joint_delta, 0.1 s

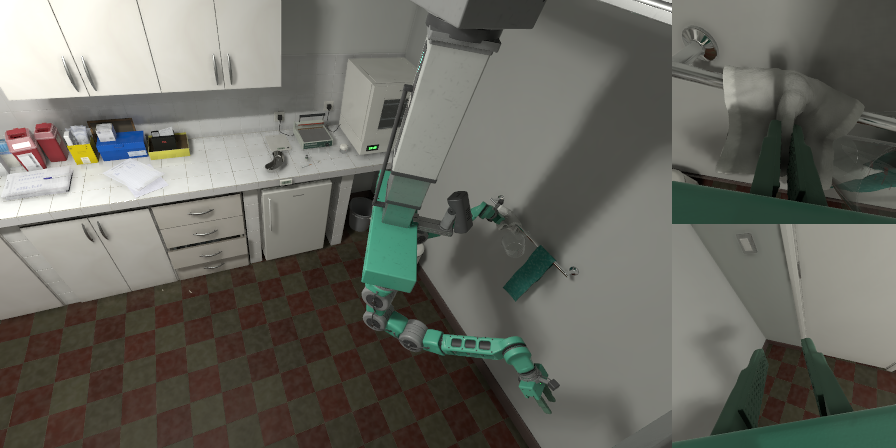R joints 20 10 64 60 19 -95 -144, 633 -504 350, 71 -42 -56, -51 -86 0, 39. L joints 23 20 41 57 153 66 -9, 701 572 247, 75 47 -47, 53 -85 0, 9. Torso joints 407. Base. Camera -174 -987 1512, -4 69 -72, 98 18 12

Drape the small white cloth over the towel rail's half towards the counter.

L500502499499500499501496 B500500500
